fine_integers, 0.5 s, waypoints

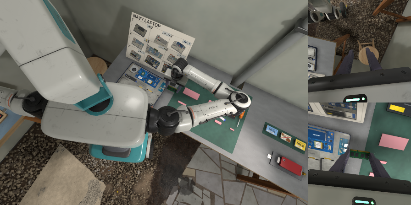R 341 -286 65, 0 0 -100, -34 -94 0, 66. L 340 401 216, 0 0 -100, -1 100 0, 42. Base. Camera -73 -191 940, 33 1 -95, 12 -99 3
34094,-28568,6492,30923,-5374,-57,6644,33994,40125,21572,-80,31384,-57,4207,0,0,0

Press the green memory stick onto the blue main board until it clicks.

40588,-18306,6373,30818,-6123,15,5759,33991,40126,21571,-82,31383,-72,4207,-6,0,1
